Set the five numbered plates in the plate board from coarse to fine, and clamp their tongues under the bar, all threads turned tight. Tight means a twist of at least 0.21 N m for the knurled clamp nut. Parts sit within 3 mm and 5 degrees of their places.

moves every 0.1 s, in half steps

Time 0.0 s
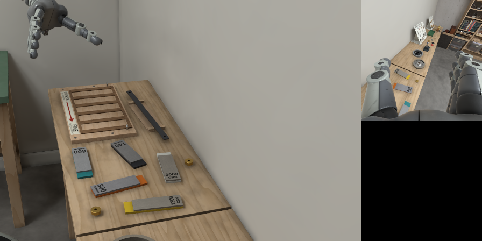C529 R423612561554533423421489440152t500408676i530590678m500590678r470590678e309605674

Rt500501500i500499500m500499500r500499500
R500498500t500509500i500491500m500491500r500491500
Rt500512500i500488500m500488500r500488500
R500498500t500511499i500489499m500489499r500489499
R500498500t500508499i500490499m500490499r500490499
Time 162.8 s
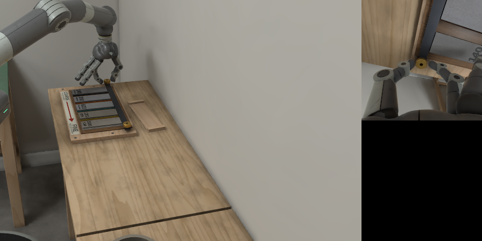C529 R423716739500600500414500450033t500470676i530625657m500527678r470624657e392619650

Rt500505500m500495500
Rm500495500
Rt500505500m500495500
Rt500499500m500494500
Rt500504499i500499501m500494498r500499501
Rt500508497i500494505m500488495r500494505
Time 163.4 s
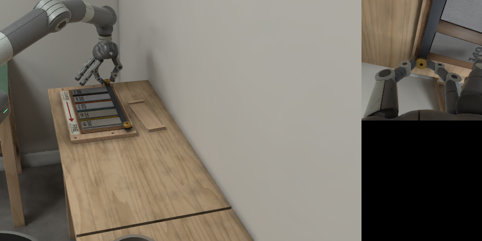C529 R423716739500600500414500450026t500473676i530625657m500522679r470624657e392619650

Rt500513496i500493506m500483493r500493506
Ri500493506r500492506
R500498500500518500500t500513496i500492506m500483494r500492506
R500498500500542500500t500512496i500492506r500492506
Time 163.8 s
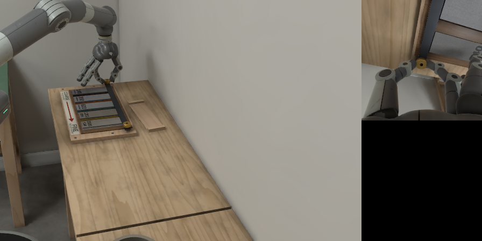C529 R423716739500600500411500455023t500475676i530617664m500521678r470615664e391619650

R500498500500568500500i500492506r500492505e486490507
R500498500500588500500i500492505r500492505
R500498500500596500500i500493505r500492505
R500500500502598500500r500492505
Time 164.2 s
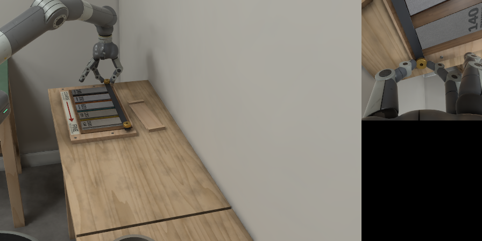C529 R423716740500600500401500516023t500475676i530607671m500522678r470606671e389617652

R500498500500598498500i500496502r500492505
R500498500500598500500i500502499r500494503
R500500500500598500500
R500498500500598500500i500499500
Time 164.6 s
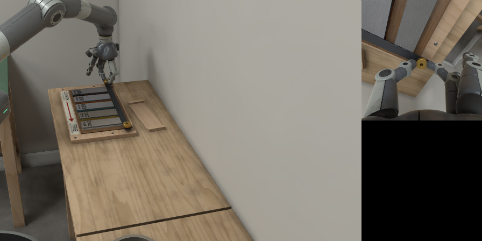C529 R423716740500600500440500580023t500475676i530607671m500522678r470598675e386615654

R500498500500598500500i500499500r500498501
R500500500500598500500
R500498500500598500500i500496502r500497501
R500498500500598500500
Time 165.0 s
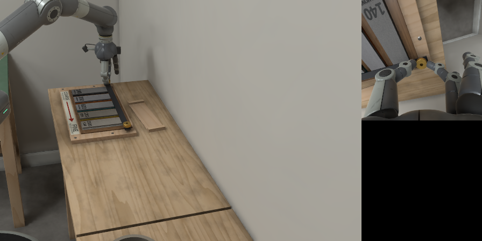C529 R423716740500600500503500600023t500475676i530605671m500522678r470596676e382614656

R500500500500598498500i500494503
R500498500500598498500
R500498498500600500500i500497501
R500500498502602500500i500496501
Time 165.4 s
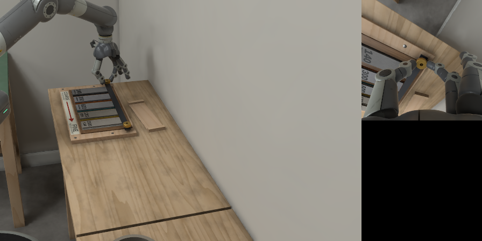C529 R423716740500600500578500562023t500475676i530599675m500522678r470594676e378613658

R498498500500604500500
R498498500500604500500
R500500500500602500500
R499498498500602500500
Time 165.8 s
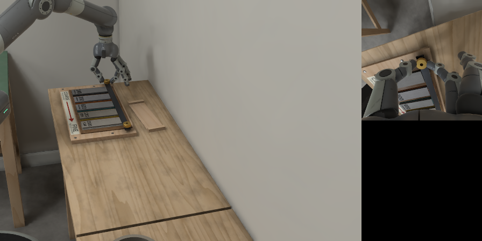C529 R423716740500600500599500487023t500475676i530595676m500522678r470594676e374612661

R499500498500602500500
R498500500500602500500
R498498500500602500500
R498500500500602498500
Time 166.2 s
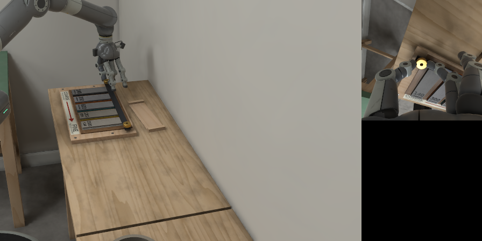C529 R423716739500600500567500426023t500475676i530595676m500522678r470594676e370612664

R498500500500604498500
R498498500500600500500
R500498500500580500500
R500498500500558500500
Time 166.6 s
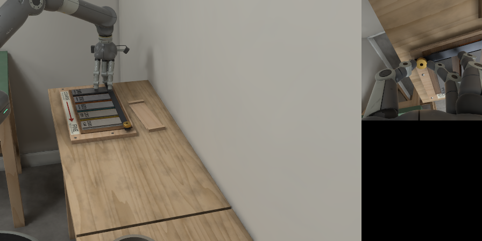C529 R423716739500600500490500400023t500475676i530595676m500522678r470594676e365613667

R498498500500532500500
hold
hold
Rt500509497i500499501m500486495
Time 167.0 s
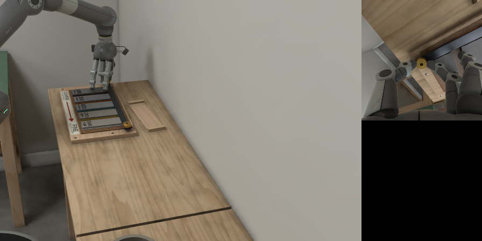C529 R423716739500600500476500403023t500475676i530595676m500522678r470594676e364613668

Rt500503499i500499500m500495498
Rt500499500i500500499m500501500
Rt500498500i500501500m500502500
Rt500497500i500501500m500503500
Rt500496500m500503500
Ri500501499m500503500r500502499
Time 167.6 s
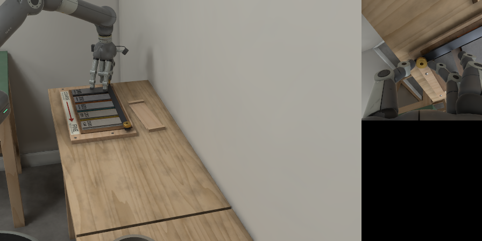C529 R423716740500600500477500403031t500471676i530596676m500526678r470594676e364613667

Rt500499500i500513493r500514493
R502500499500496500500i500520488r500520489
R500500498500476500500i500518489r500522486
R500500498500454500500i500513491r500515489
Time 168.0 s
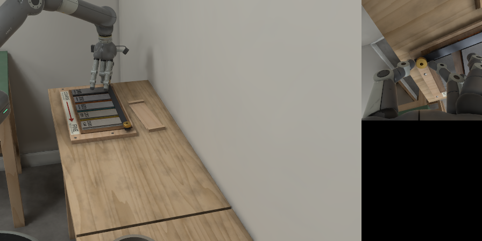C529 R423716739500600500490500401033t500470676i530614665m500527678r470615665e365613667

R502500499500428500500i500509494r500511491
R500500500500406500500i500507495r500507494
R500498500500398500500i500506496e527496482
R500498500500398500500
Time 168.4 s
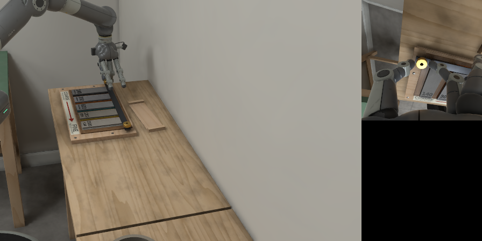C529 R423716739501600500558499419033t500470676i530623658m500527678r470624658e369612664

R500500500500398500500
R500500500500398502500i500501499
R500500500500398502500
R500500500500398500500
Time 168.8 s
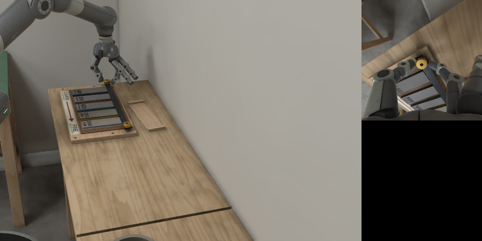C529 R423716740500600500597500475033t500470676i530624657m500527678r470624657e374612661

R500500500500398500500
R500498500500398500500
R500500500500398502500
R500498500500398502500
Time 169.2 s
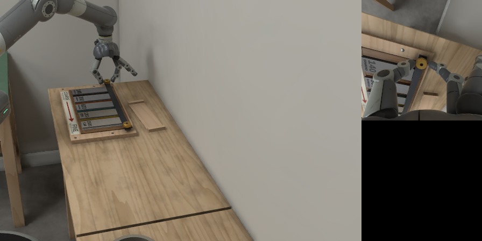C529 R423716740500600500585500552033t500470676i530625657m500527678r470624657e378613658

R498500500500398500500
R500500498500400500500
R500500500500402500500
R500500500500404500500
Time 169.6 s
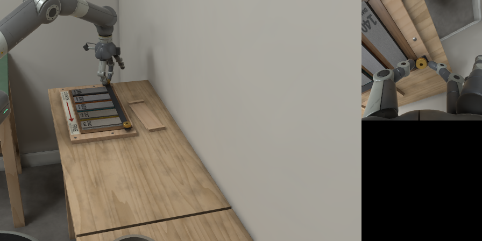C529 R423716740500600500523500597033t500470676i530625657m500527678r470624657e382614656

R498500500500402500500
R499500498500402500500
R499500498500404500500
R500500500498404500500
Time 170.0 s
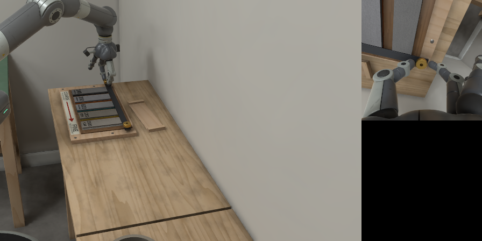C529 R423716739500600500441500581033t500470676i530625657m500527678r470624657e385615654

R500498500498402500500
R500500500500402500500
R500500498500402500500
R500500498500402500500
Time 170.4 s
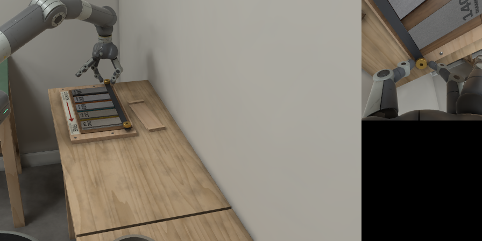C529 R423716740500600500401500517033t500470676i530625657m500527678r470624657e387616652

R500500500500402500500
R500500500500408500500e524518487
R500500500500426500500
R500500498500448500500
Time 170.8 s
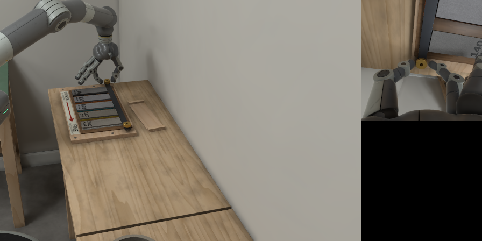C529 R423716739500600500411500455033t500470676i530625657m500527678r470624657e391619650

R498498500500474500500
hold
R502500500
hold
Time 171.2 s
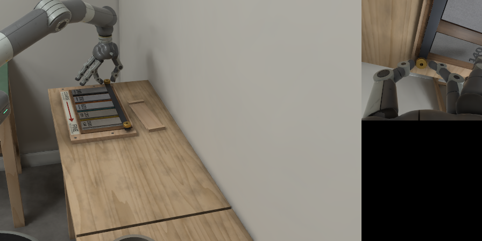C529 R423716739500600500414500449033t500470676i530625657m500527678r470624657e392619650

Rt500505500m500494500
hold
Rt500505500m500494500
Rt500501500m500498499
Rt500505498i500497502m500491497r500498502
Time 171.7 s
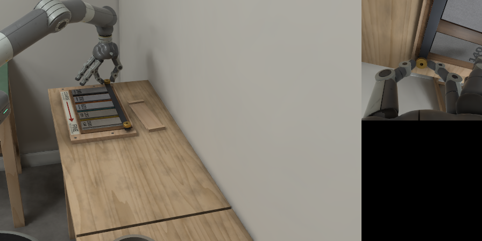C529 R423716740500600500414500449027t500473676i530625657m500524679r470624657e392619650

Rt500509496i500493506m500485494r500494505
R500500500500508500500t500512496i500493506m500481493r500493506
R500498500500528500500i500492506r500492506e502502499
R498498500500552500500i500492506r500492506
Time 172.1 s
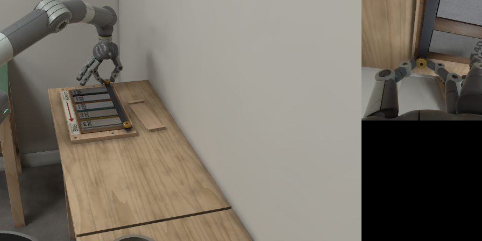C529 R423716740500600500407500463024t500474676i530616664m500522678r470616664e392619650

R500498498500576500500i500492506r500492506e481484512
R500498500500592500500i500492505r500492505
R500498500500598500500i500492505r500492505
R500498498500598500500t500512496i500492505r500492505
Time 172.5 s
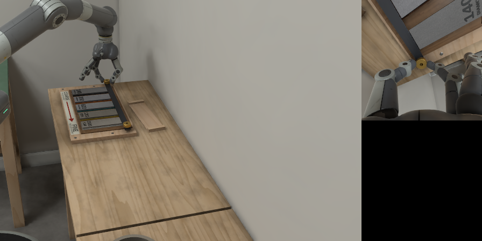C529 R423716740500600500406500533024t500474676i530606670m500522678r470607670e388617652

R498498500500598500500i500492505r500492505
R498498500500598500500i500492504r500492504
R498498500500598500500
R498498500500598500500i500496502r500495502
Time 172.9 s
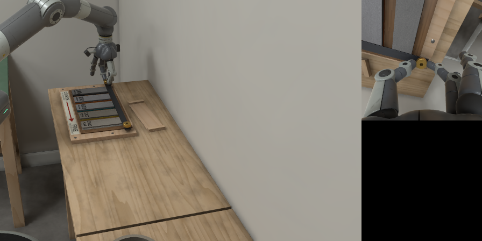C529 R423716740500600500446500584024t500474676i530598675m500522678r470598675e385615654

R498498500500598500500i500496501r500496502
R498498500500598500500
R498498500500598500500
R498498500500598500500
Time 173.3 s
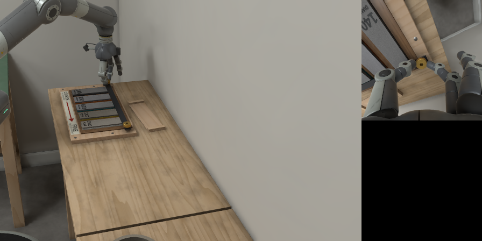C529 R423716740500600500520500598024t500474676i530594676m500522678r470595676e382614656

R498498500500598500500
R498498500500600500500
R498498500500602500500e488494506
R498498500500602498500
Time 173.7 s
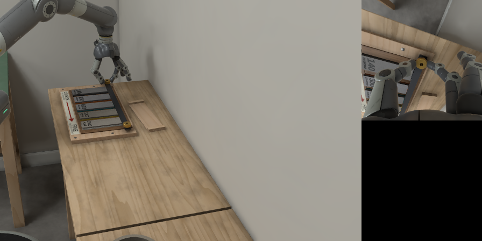C529 R423716739500600500588500547024t500474676i530594676m500522678r470594677e378613658

R498498500500602500500
R498498500500602500500
R500500500500602500500
R498498500500602498500
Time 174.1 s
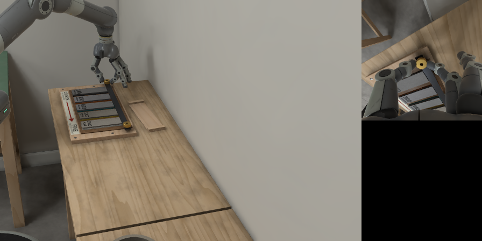C529 R423716739500600500595500469024t500474676i530594676m500522678r470594677e374612661

R500498500500602498500
R500498500502602500500
R500498500502604500500
R500498500500604500500
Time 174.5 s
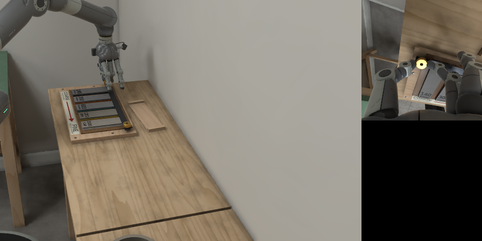C529 R423716739500600500544500410024t500475676i530594676m500522678r470594677e370612664

R500498500498602500500
R500498500500592500500
R500498500500572498500
R500498500500548498500
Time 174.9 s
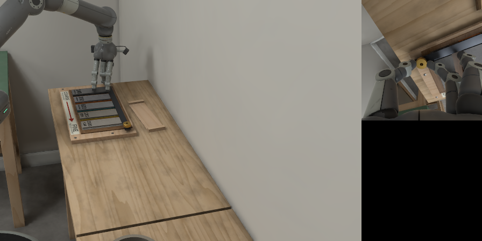C529 R423716739500600500482500402024t500475676i530594676m500522678r470594677e365612667

R500498500500522500500
hold
Rt500509497m500485495
Rm500487496
Rt500505499m500493498
Rt500501500m500499500
Rt500499500m500501500
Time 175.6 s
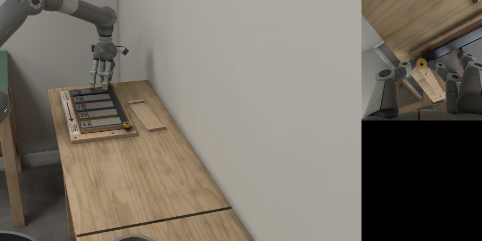C529 R423716739500600500477500403027t500474676i530594676m500524679r470594677e365613667

Rt500497500m500502500
Rt500497499m500503499
Rm500502499
Rt500499500i500506498m500502500r500506497
Ri500518491r500517491
R500500500500490500500i500518490m500501500r500520489
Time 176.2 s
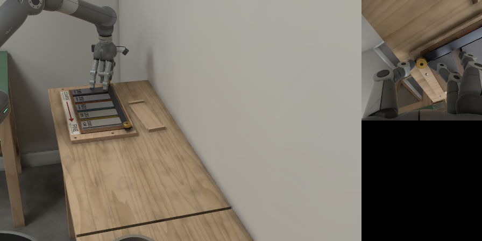C529 R423716739500600500477500403033t500471676i530601673m500527678r470600674e365612667

R500500500500468500500i500516490r500518488
R500498498500442500500i500515489r500512491
R500498498500416500500t500499500r500509492
R500498500500402500500i500508494r500508494
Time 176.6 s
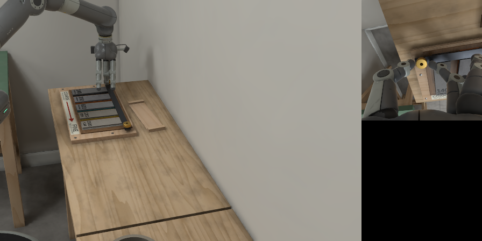C529 R423716739500600500520500402033t500471676i530621660m500527678r470619661e367612665

R500500500500398500500
R500500500500398500500i500502498
R500500500500398500500
R500498500500398500500
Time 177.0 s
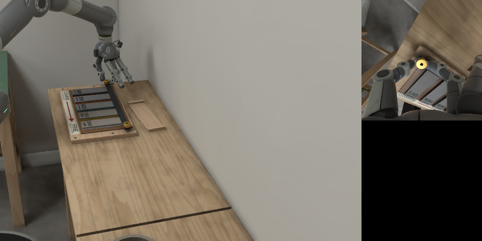C529 R423716740501600500584499446034t500470676i530624657m500527678r470624657e372611662

R500498500500398502500
R500500500500396502500
R500502498500398500500
R500500500500398500500
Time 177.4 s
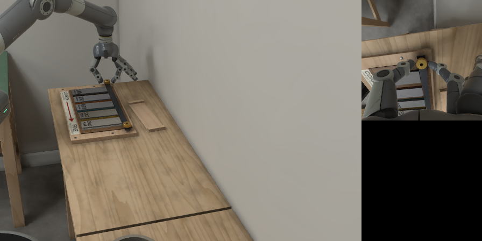C529 R423716739500600500597500523034t500470676i530624657m500527678r470624657e376612660

R498498500500398500500
R500500500500398500500
R500498500500400500500
R500500500500402500500
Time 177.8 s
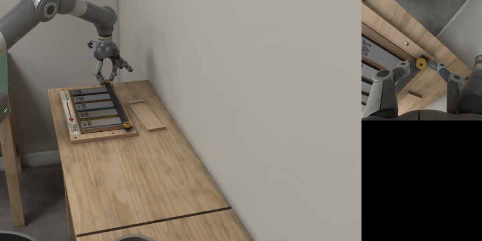C529 R423716740501600500551499586034t500470676i530624657m500527678r470624657e380613657

R498500500498402500500
R499500498498402500500e521512488
R500500500500402502500
R500500498500404502500
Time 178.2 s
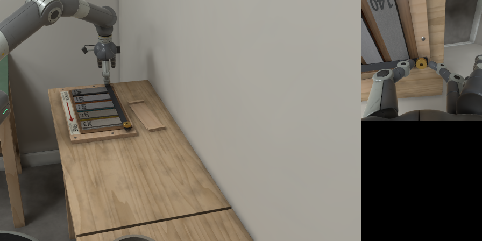C529 R423716740500600500477500597034t500470676i530625657m500527678r470624657e384615654

R500498500500404500500
R498500500500402500500
R500500498500402500500
R500500500500402500500
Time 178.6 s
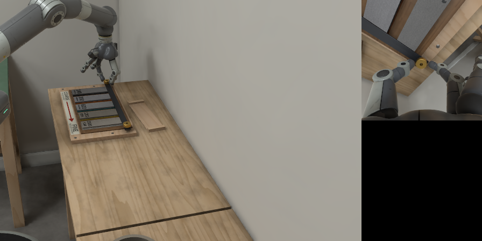C529 R423716740500600500422500562034t500470676i530625657m500527678r470624657e387616652

R500500500500404500500
R500500498500404500500
R500500498500402500500e517510490
R500500500500414500500e522516487
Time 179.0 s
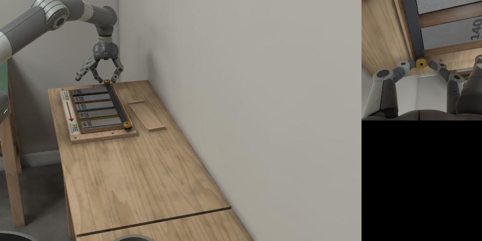C529 R423716739500600500402500481034t500470676i530625657m500527678r470624657e390618651

R500500500500434500500
R500500500500458500500
hold
R500500500500498500500
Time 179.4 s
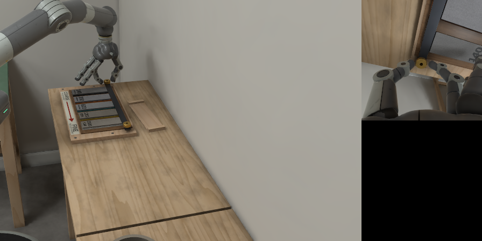C529 R423716739500600500414500449034t500470676i530625657m500527678r470624657e392620650

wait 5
R500500498
hold
hold
Rt500501500m500499500
Rt500505500m500495500
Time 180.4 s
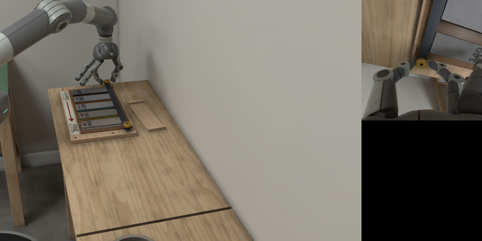C529 R423716739500600500414500449034t500470676i530625657m500527678r470624657e392620649

hold
Rt500505500m500495500
Rt500499500m500495500
Rt500505498i500499501m500492497r500499501
Rt500513495i500494505m500480492r500495504
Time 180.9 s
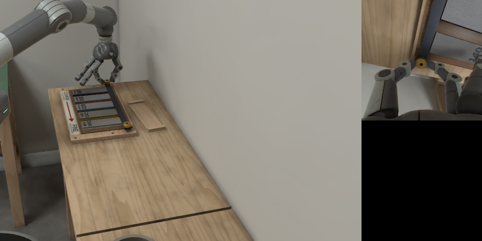C529 R423716739500600500414500449025t500473676i530624657m500522678r470624658e392619649

R500500500t500522491i500493506m500469485r500493506
Rt500523491i500492506m500468485r500493506
R500498500500514500500i500492506m500468485r500492506
R500498500500538500500i500492506r500492506
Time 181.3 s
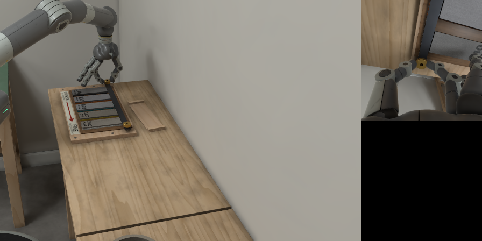C529 R423716739500600500412500453022t500475675i530616664m500521677r470617664e392620650

R500498500500564498500i500492505r500492506e486488509
R500498500500584498500i500492505r500492505
R500498500500594500500i500492505r500492505
R500498500500598500500i500492505r500495503
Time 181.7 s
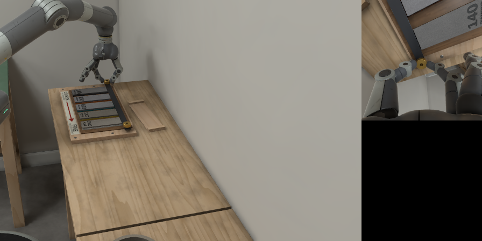C529 R423716739500600500402500521022t500475675i530605671m500521677r470605671e389618651

R500498500500598500500i500492505r500495503
R500498500500598500500i500492504r500495502
R500498500500598500500
R500498500500598498500r500497501
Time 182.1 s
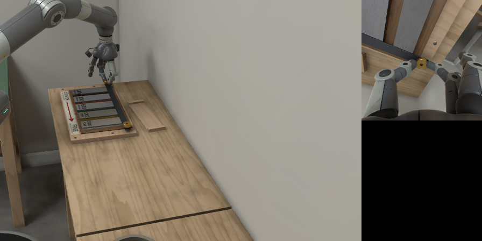C529 R423716740500600500444500583022t500475675i530596676m500521677r470600674e386616653

R500498500500598498500i500497501r500495502
R500498500500598500500
R500498500500598500500
R500498500500598500500
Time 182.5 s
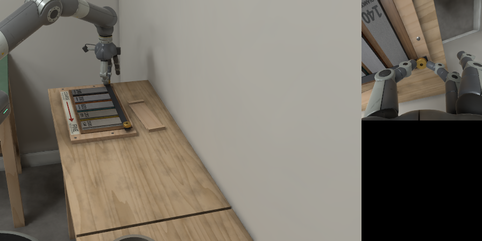C529 R423716740500600500508500600022t500475675i530594676m500521677r470596676e383614656

R500498498500598500500
R500498498500600500500
R500498498500602498500
R500498498500602498500
